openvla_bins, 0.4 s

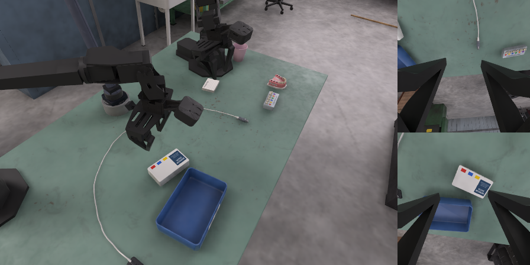R -109 13 574, -5 66 75, 31 -70 64, 66. L 64 -179 691, 23 74 64, 65 -60 46, 47. Camera 608, 2 -66 -75

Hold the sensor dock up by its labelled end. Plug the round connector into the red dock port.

140 140 161 132 69 62 255 145 161 184 94 146 94 152
